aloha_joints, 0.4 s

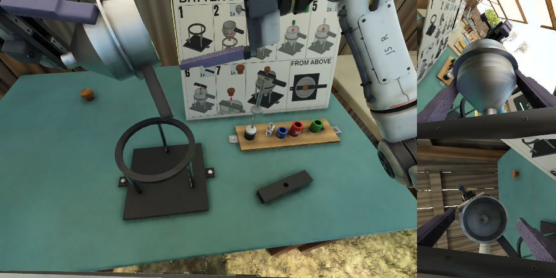R joints 62 19 -33 94 -81 70 69, 490 70 263, 2 96 -27, -16 -26 -95, 128. L joints 51 54 -32 86 -31 83 -4, 455 171 243, -12 -99 -5, -44 0 90, 111. Torso joints 295. Base. Camera 145 2 397, 61 2 -79, 3 -100 0
[0.894, 0.945, -0.553, 1.505, -0.546, 1.441, -0.063, 0.87, 1.083, 0.337, -0.576, 1.644, -1.405, 1.222, 1.197, 1.00, 0.295, 0.000, 0.000, 0.000]

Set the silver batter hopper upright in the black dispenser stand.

[0.891, 0.944, -0.553, 1.507, -0.544, 1.437, -0.064, 0.79, 1.083, 0.329, -0.587, 1.652, -1.418, 1.210, 1.208, 1.00, 0.295, 0.000, 0.000, 0.000]
